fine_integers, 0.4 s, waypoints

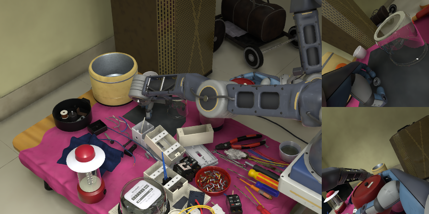R 574 -48 472, 32 93 -17, 95 -31 5, 81, tips 12 -10 103, 17 86 105, 3 85 106, -11 84 102. L 893 29 259, 0 0 -100, -65 76 0, 18, tips 13 -17 90, 14 -60 90, 5 -36 63, -8 -34 56. Camera 26 912 1300, 52 -57 -63, -75 -66 -2
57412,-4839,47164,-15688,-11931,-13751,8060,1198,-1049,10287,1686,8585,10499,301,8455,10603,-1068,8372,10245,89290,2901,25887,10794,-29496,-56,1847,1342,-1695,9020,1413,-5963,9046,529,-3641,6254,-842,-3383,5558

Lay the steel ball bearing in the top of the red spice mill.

57411,-4859,47213,-15685,-11925,-13754,6837,1087,1647,10492,1628,6152,10778,376,7222,10633,-1053,7545,10338,89174,2785,25681,10783,-29488,-64,1016,1408,-2306,9029,1421,-5363,9106,523,-3589,6219,-844,-3384,5575
